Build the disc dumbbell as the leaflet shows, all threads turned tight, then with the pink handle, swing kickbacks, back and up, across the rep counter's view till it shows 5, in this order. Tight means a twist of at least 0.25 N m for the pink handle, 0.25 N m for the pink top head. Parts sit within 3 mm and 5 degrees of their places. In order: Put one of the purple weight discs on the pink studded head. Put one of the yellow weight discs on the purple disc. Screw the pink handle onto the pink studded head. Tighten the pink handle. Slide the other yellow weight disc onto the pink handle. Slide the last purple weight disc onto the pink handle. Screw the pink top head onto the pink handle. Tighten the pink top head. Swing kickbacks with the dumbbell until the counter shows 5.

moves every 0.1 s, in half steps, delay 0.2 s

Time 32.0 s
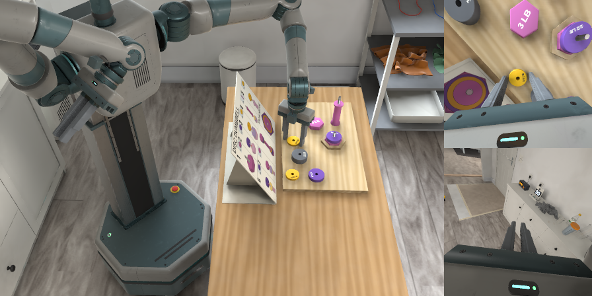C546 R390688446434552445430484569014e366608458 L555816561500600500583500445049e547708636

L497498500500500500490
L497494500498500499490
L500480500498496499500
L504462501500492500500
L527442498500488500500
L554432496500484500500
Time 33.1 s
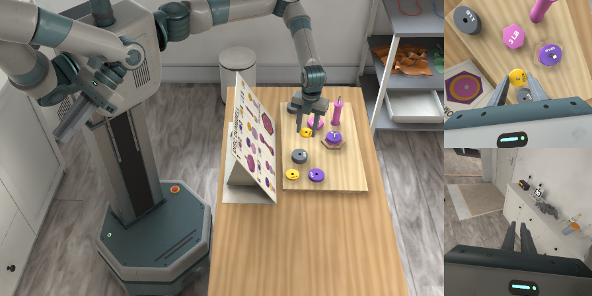C546 R390688446434552445430484569014e366608458 L571803560499600500590501457049e548705636

L606468493500482497500
L586478495500486497500e513494462
L561490496
L536502499
L517510498
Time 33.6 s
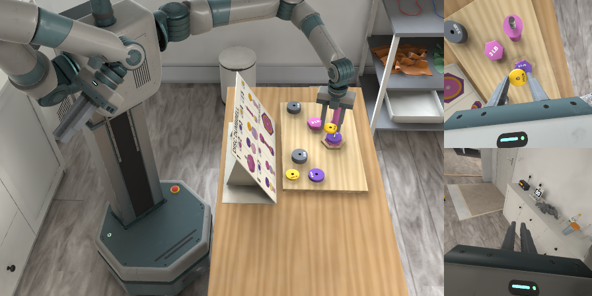C546 R390688446434552445430484569014e366608458 L591798559499600500595501468049e550704630

L506512499
L500510500
hold
hold
hold
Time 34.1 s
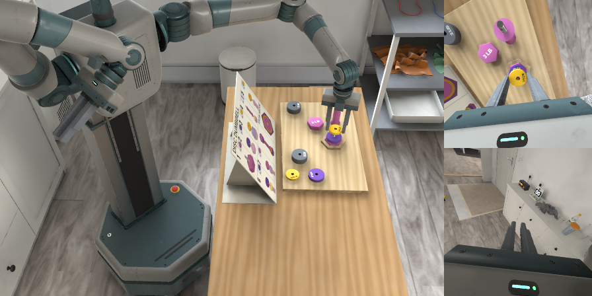C546 R390688446434552445430484569014e366608458 L593800559500600500595500468049e551705628

hold
L497500500
L496504502
L496508502
L496510502
L496510499
L496508499
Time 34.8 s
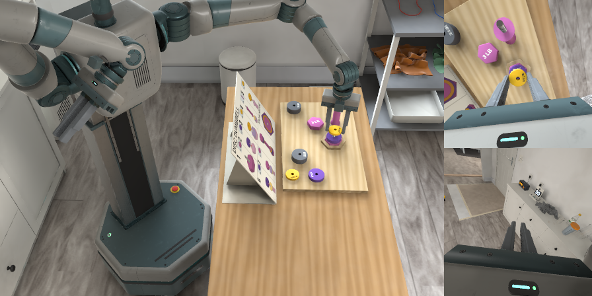C546 R390688446434552445430484569014e366608458 L593801559500600500595500468049e551705628

hold
L497500500
hold
hold
L497510500
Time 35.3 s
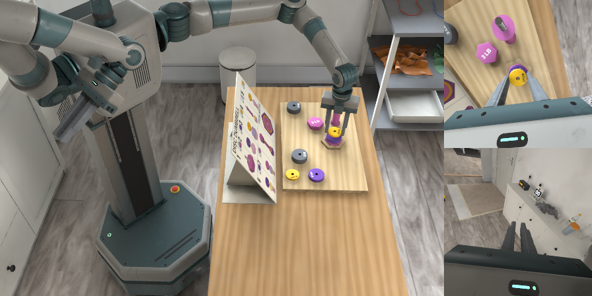C546 R390688446434552445430484569014e366608458 L593803559500600500595500468049e551706627

L497520500
L497524500
L498516499
L498508499
hold
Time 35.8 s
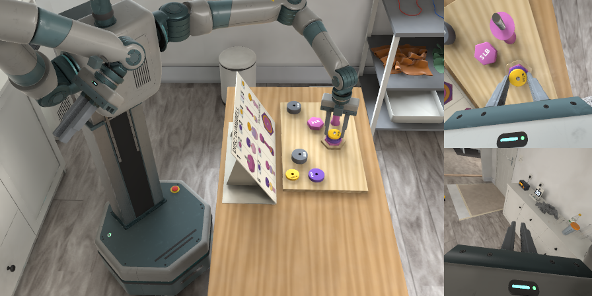C546 R390688446434552445430484569014e366608458 L593807559500600500595500468049e551707626

L497498500
hold
hold
L497498500500498500514
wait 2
L497498500
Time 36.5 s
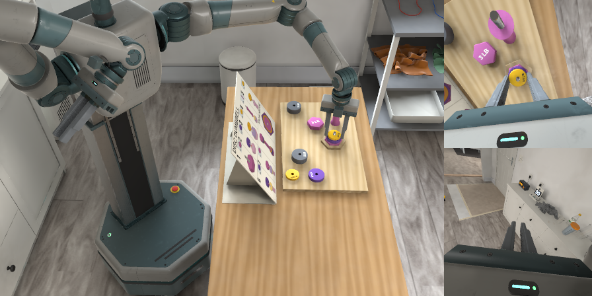C546 R390688446434552445430484569014e366608458 L593807559500600500595500468063e551708626

L497488500
L497470500
L500444510
L504422528
L510408553500500500497
L517406573e481468558
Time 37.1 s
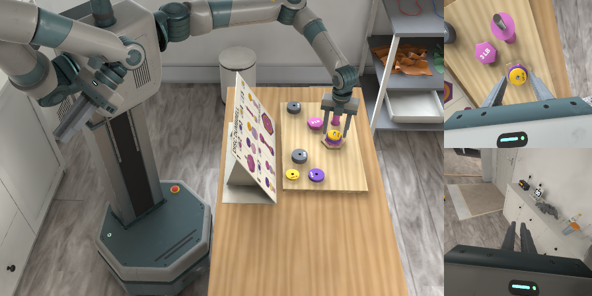C546 R390688446434552445430484569014e366608458 L593803560500600500595500469063e550705629

L519408590500500500496e477470563
L522412597e475470566
L521422594
L519436587502500501500
L514456568
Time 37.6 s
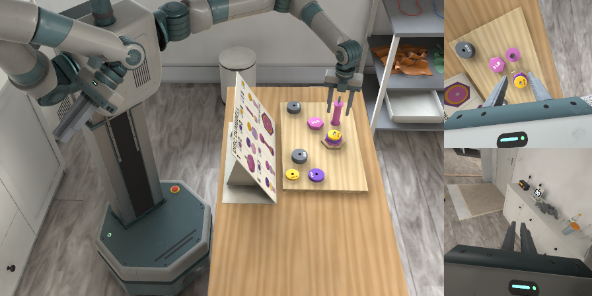C546 R390688446434552445430484569014e367608458 L597785575500600499595500469057e545699643

L509480544
L505494524
L500500510
hold
hold
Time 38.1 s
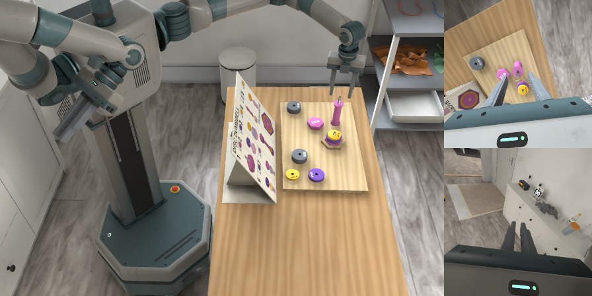C546 R390688446434552445430484569014e366608458 L600779586500600500595500469057e543699647

hold
L497514500
L497534500
L497562500
L497580500
L497584500
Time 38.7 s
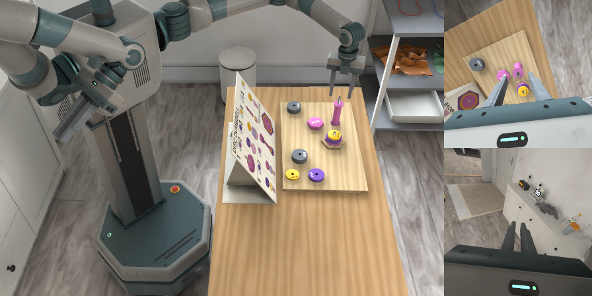C546 R390688446434552445430484569014e366608458 L600782586500600500595500469057e543700647

L497576500
L497556500
L497536500498500499491
hold
L497508500
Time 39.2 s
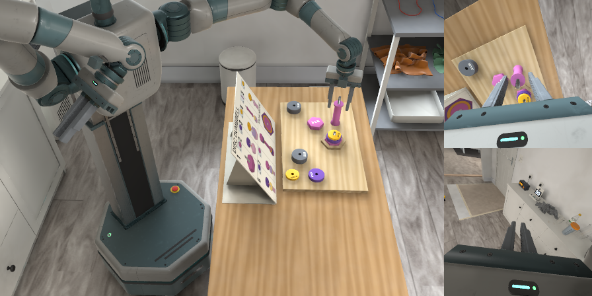C546 R390688446434552445430484569014e366608458 L600797586499600500595501469057e544703644

hold
L497500500
hold
L497498500501500498460
L497496500501500498460
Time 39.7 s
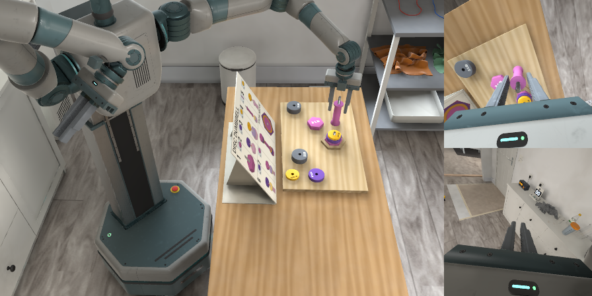C546 R390688446434552445430484569014e366608458 L600799586500600500595500469048e544703644

L497496500500500500490
L497496500500500500490
L497494500500500500490
L497478500
L496458495
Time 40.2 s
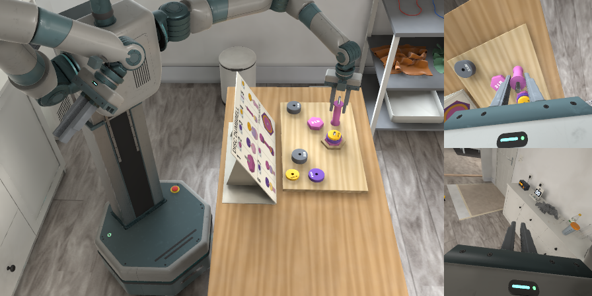C546 R390688446434552445430484569014e366608458 L600799586500600500595500469037e544703644

L491436473500492500500
L484424448500482500500
R496500499 L476426419500468500500
L471434400500460500500e525482451
L470446394500456500500
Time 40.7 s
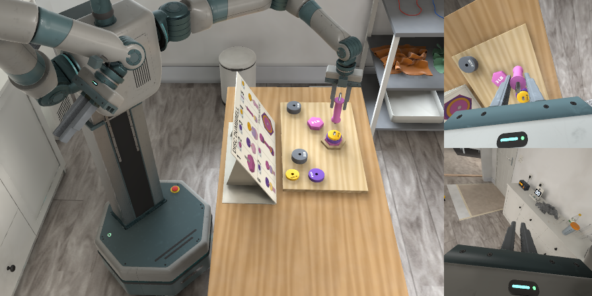C546 R390688446434552445430484569014e366608458 L599790581500600500597500474037e545701643

L469454399500458500500
L474468418500466500500
L479482439500476500500
L487498465
L492508481
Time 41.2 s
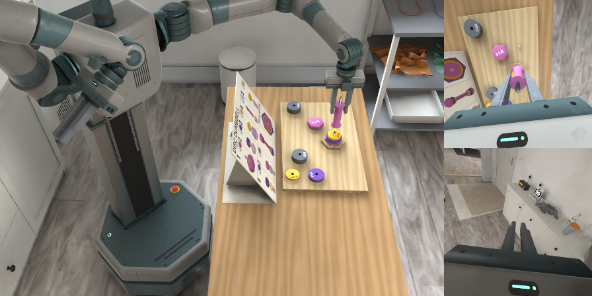C546 R390688446434552445430484569014e366608458 L594782562500600500600500500037e549699633

L496512492
L497508498
L497504500
hold
hold
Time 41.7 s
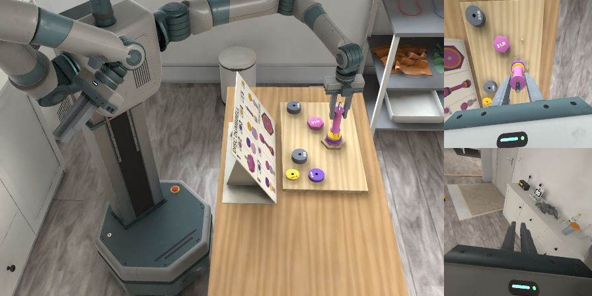C546 R390688446434552445430484569014e366608458 L593784559500600500600500504037e550700631

hold
L497498500
L496502499
L496506499
L496510499
L497510500
